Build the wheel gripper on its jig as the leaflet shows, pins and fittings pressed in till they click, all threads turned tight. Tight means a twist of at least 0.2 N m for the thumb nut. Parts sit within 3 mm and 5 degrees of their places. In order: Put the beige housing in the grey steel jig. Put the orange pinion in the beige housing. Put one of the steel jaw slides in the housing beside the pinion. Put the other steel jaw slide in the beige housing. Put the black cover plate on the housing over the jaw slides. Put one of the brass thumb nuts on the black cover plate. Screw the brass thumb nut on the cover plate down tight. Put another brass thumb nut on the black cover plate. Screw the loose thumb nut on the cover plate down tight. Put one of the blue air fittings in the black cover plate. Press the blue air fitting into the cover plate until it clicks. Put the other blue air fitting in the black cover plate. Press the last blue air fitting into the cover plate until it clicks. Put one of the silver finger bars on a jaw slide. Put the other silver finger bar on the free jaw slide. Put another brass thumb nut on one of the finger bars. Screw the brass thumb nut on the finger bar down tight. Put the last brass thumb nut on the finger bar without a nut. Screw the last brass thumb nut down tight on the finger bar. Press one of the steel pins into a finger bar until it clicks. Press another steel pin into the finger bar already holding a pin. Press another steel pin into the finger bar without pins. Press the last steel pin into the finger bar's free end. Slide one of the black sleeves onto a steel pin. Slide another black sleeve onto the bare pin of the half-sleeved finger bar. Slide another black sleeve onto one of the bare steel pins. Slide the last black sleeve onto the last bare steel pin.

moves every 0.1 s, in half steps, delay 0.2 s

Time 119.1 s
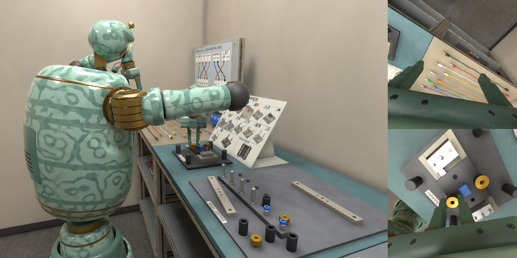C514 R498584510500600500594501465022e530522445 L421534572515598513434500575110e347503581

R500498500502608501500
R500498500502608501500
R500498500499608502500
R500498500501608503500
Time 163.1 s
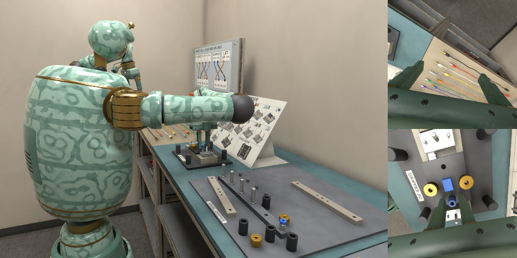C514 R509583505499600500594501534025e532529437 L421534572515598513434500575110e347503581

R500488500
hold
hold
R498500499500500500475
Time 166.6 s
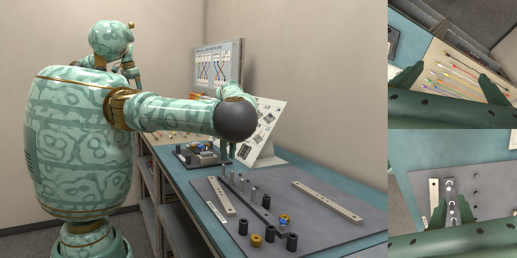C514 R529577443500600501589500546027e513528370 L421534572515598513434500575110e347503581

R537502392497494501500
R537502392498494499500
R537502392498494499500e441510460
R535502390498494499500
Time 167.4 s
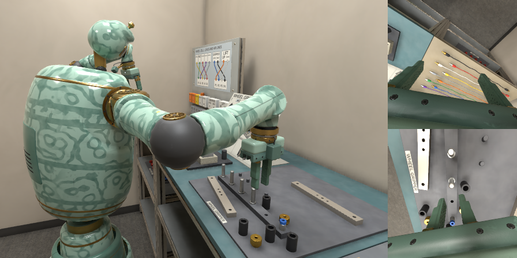C514 R544578396500600500584500554027e488530351 L421534572515598513434500575110e347503581

R524520432498498499500
R513532464498498499500
R504524487
hold
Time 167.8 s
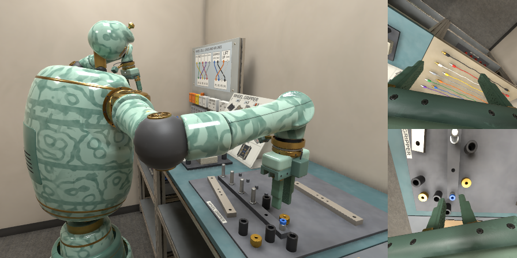C514 R550581379499600499582501557027e485530350 L421534572515598513434500575110e347503581

hold
hold
R500512500
R500524500
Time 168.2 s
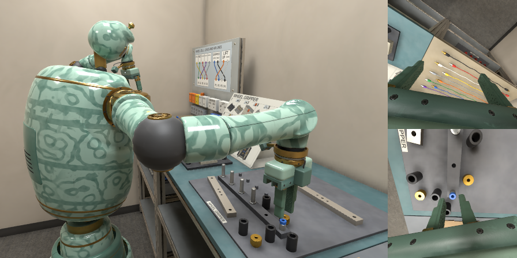C514 R550583378499600499582501557027e485530350 L421534572515598513434500575110e347503581

R502528501
R500528500
R500526500
R500522500
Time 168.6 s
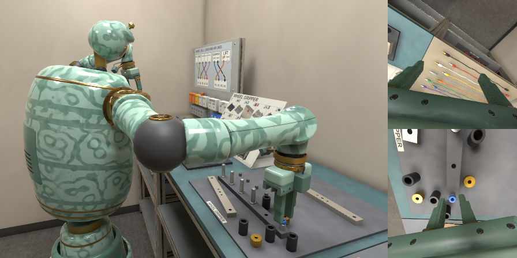C514 R550588378499600499582501557027e485531350 L421534572515598513434500575110e347503581

R500512500
hold
hold
R498500499501500498473
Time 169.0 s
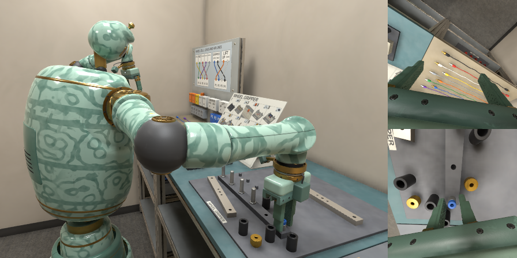C514 R550592378499600499582501557027e485532350 L421534572515598513434500575110e347503581

Re498508499
hold
hold
R500498500
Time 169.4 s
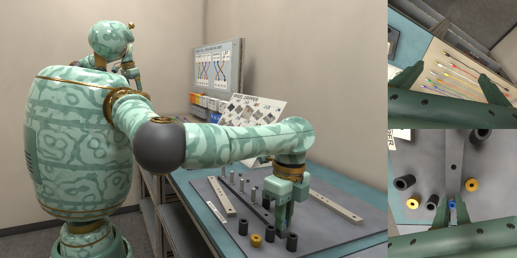C514 R550592378500600499582501557014e485533350 L421534572515598513434500575110e347502581

hold
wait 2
R500478500
R499454502
R495436509
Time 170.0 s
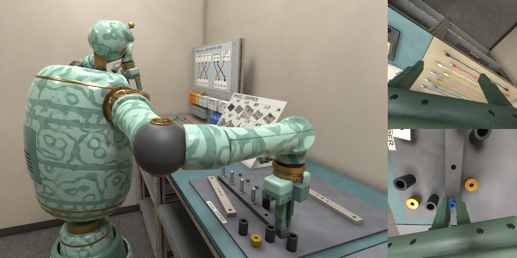C514 R550591378500600499582501557014e485532349 L421534572515598513434500575110e347503581

R491430522e506488502
R482442549499502502500e517494507
R474460576499504502500e520498509
R468480595499504502500e531504514
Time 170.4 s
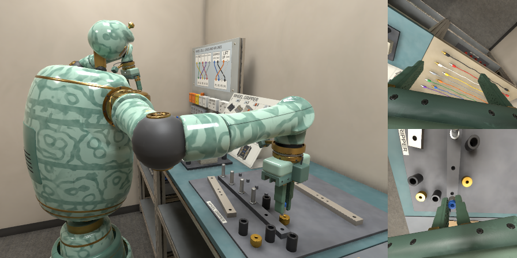C514 R549578382501600499582500557014e486529350 L421534572515598513434500575110e347502581

R465490602502506501500
R463496604502506501500
R462498605502506501500
R462496605502506501500
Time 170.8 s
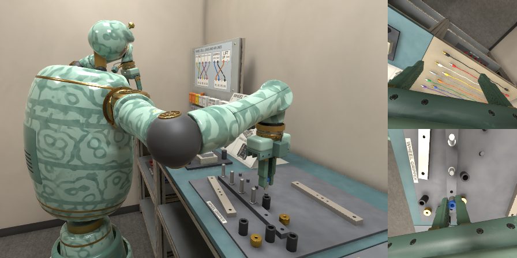C514 R542574405500600499585500553014e493530353 L421534572515598513434500575110e347502581

R462496605502506501500
R462496605502504501500
R464496606502504501500
R464496606502506501500
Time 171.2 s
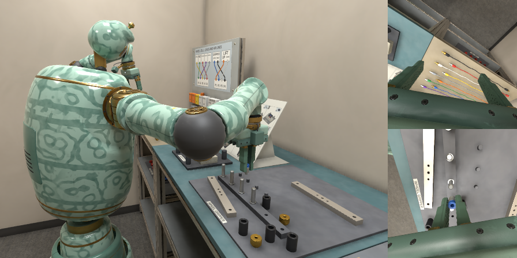C514 R535573425500600499587500550014e506528362 L421534572515598513434500575110e347502581

R462498605502506501500
R462498605500506500500e566484588
R464496606500506500500
R464496606502506501500
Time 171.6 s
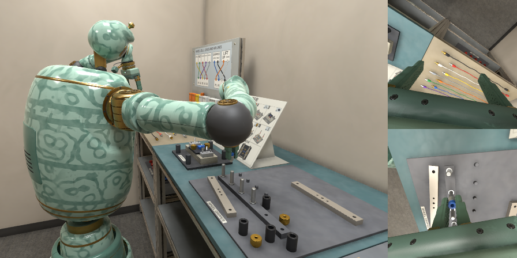C514 R527573447500600499589500546014e521526379 L421534572515598513434500575110e347502581

R462498605
R463496604502504501500
R464496606502506501500
R464496606502506501500
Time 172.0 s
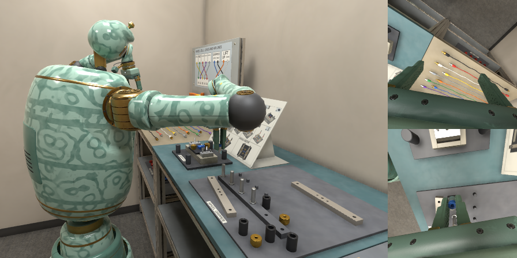C514 R520572470500600499590501543014e531524403 L421534572515598513434500575110e347502581

R462496605502506501500
R462496605503506499500
R464498606503506499500
R464500606502506501500
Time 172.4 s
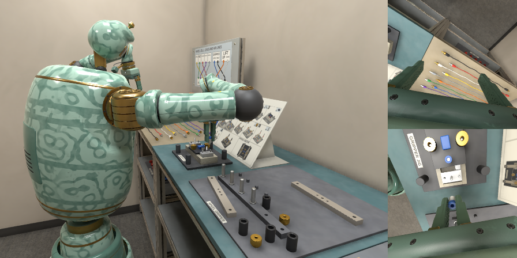C514 R512571493499600499592501539014e533524427 L421534572515598513434500575110e347502581

R464504600502506501500
R471524579
R480544555503502499500
R490552530
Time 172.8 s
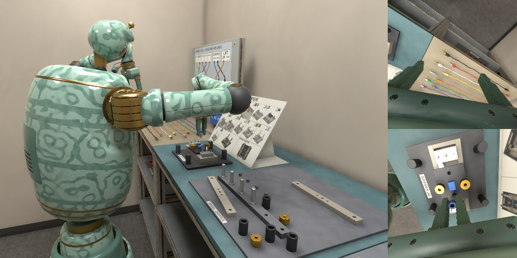C514 R504573516499600499594501535014e529524448 L421534572515598513434500575110e347502581

R496546511
R499528502
R500510500500500500500
hold
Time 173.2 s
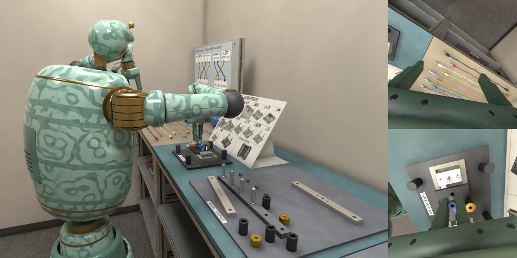C514 R503582520500600500594500535014e527530452 L421534572515598513434500575110e347502581

hold
hold
R498502499
R498506499
R501508498500502500500
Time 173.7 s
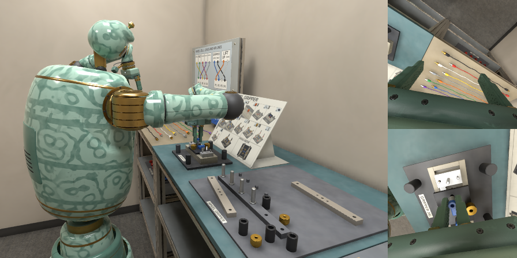C514 R503583520499600500594501534014e527530452 L421534572515598513434500575110e347502581

R501508498
R500508500
R498508499
R500510500
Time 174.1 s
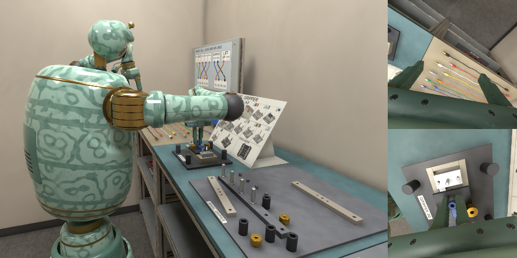C514 R503585520499600500594501534014e527531452 L421534572515598513434500575110e347502581

R500508500
hold
R500500500
hold
hold
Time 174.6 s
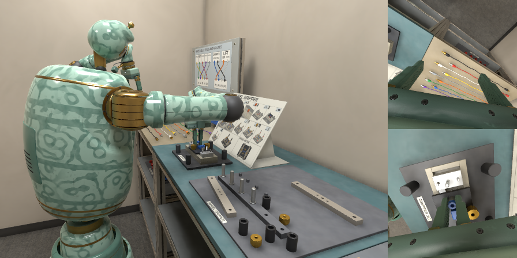C514 R503586520499600500594501534014e527532452 L421534572515598513434500575110e347502581

hold
hold
hold
R500500500500500500511
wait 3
R499494497
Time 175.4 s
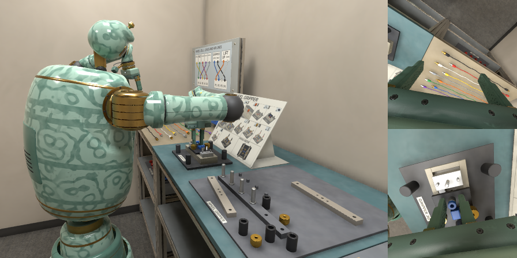C514 R503586520499600500594501534025e527532452 L421534572515598513434500575110e347502581

R499482497
R500474500
R500472500
R498476499
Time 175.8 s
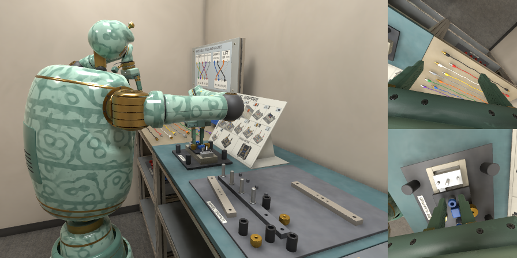C514 R503583520499600500594501534025e527530452 L421534572515598513434500575110e347502581

R498486499
hold
hold
R501500498500500500475
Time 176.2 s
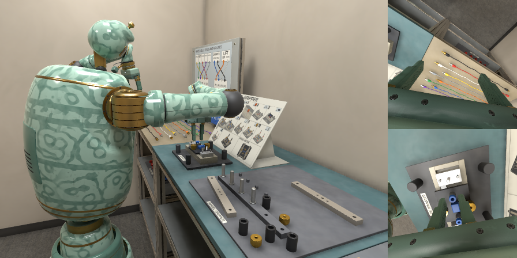C514 R503580520499600500594501534025e527528452 L421534572515598513434500575110e347502581

hold
hold
hold
R498500499
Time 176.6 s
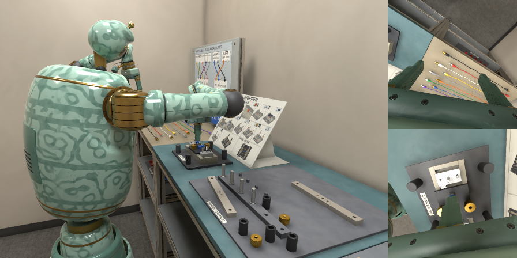C514 R503580520499600500594501534000e527528452 L421534572515598513434500575110e347502581

R498506499
R500510500
R500510500
R500510500
R500516500
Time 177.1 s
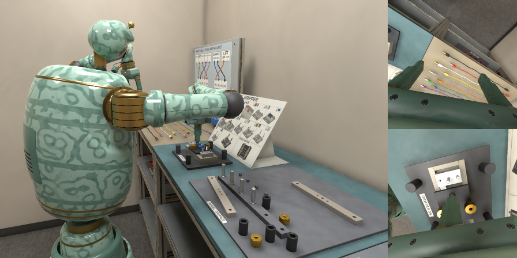C514 R503582520499600500594501534000e527529452 L421534572515598513434500575110e347502581

R501520498
R501526498
R501528498
R500528500
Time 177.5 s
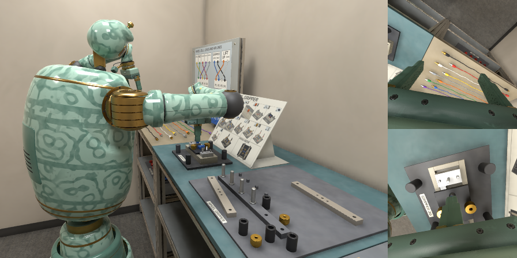C514 R503582520500600500594500534000e527529452 L421534572515598513434500575110e347502581

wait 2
R501506498
R504484495
R517460478500500500500
R535446457501500498510
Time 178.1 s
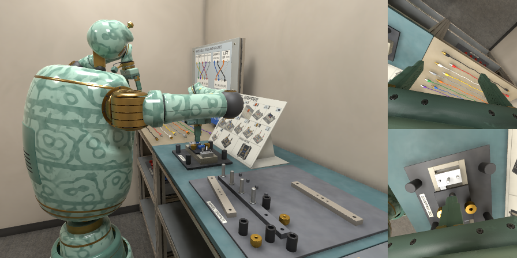C514 R503582520499600499594501534000e528528452 L421534572515598513434500575110e347503581

R552468435500500500506
R567496423499500502510
R572508418
R571508416500500500506
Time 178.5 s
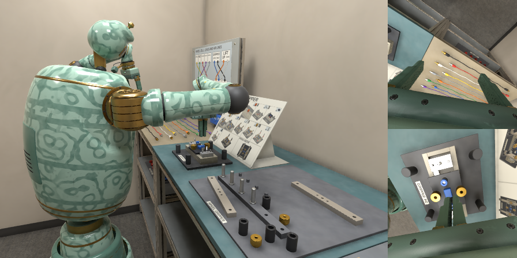C514 R512574509500600500594500534007e532524437 L421534572515598513434500575110e347503581

R571508416
R570508418498500499506
R570508418
R570508418498500499506
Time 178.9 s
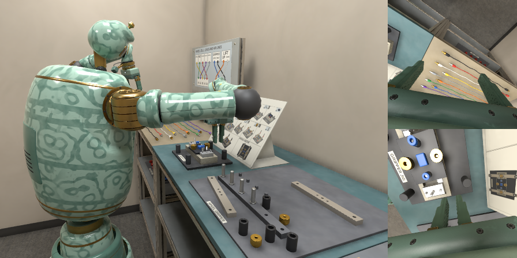C514 R528576491499600500594500534022e533524417 L421534572515598513434500575110e347503581

R570508418
R570508418500500500507
R570510418
R570508418
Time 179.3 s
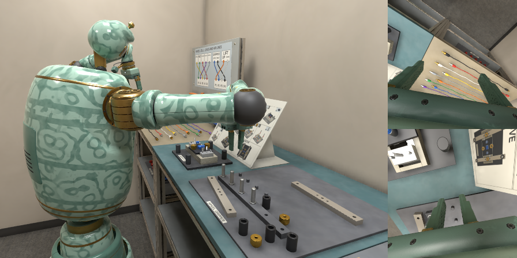C514 R543578473499600500594501534035e530525400 L421534572515598513434500575110e347502581

R570508418
R570508418
R572508418
R572508418499500497503
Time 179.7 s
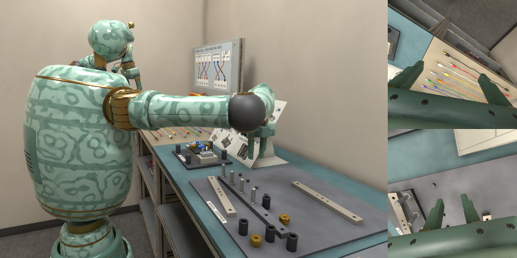C514 R558580455499600500594501534035e526526389 L421534572515598513434500575110e347503581

R570510418
R570510418
R570508418
R572508418
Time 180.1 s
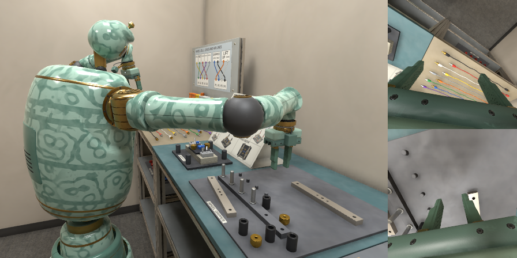C514 R573582437499600500594501534038e524526385 L421534572515598513434500575110e347502581

R569510421
R563514428
R542524453
R522532478
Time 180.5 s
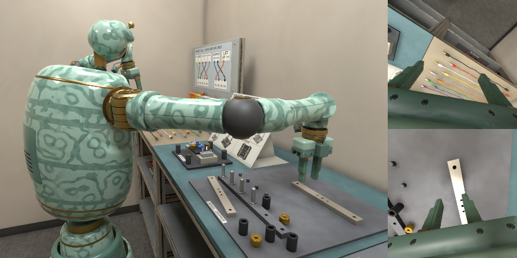C514 R588584419499600499594501534038e525527387 L421534572515598513434500575110e347502581

R508522494
hold
R500500500500502500500
hold
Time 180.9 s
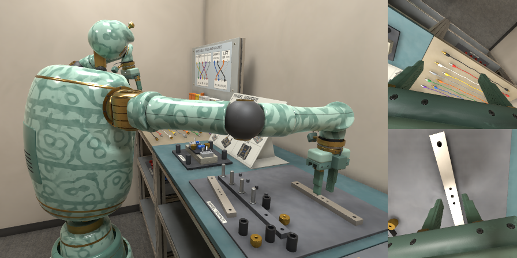C514 R593590414500600499594501534038e526529388 L421534572515598513434500575110e347502581

hold
hold
hold
R498514499
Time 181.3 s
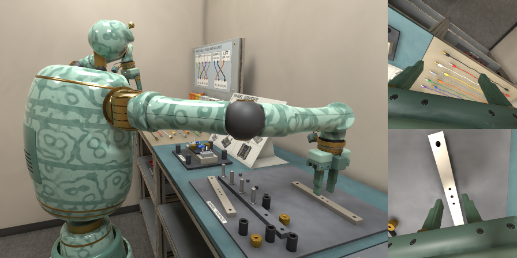C514 R593590414499600499594501533038e526529389 L421534572515598513434500575110e347502581

R498528499
R500532500
R500528500
R498518499
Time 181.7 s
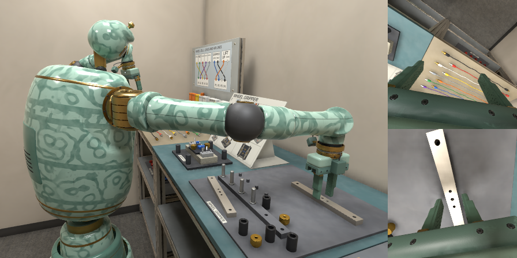C514 R593594414499600499594501533038e526530389 L421534572515598513434500575110e347502581

hold
hold
R500498500500500500462
hold
hold
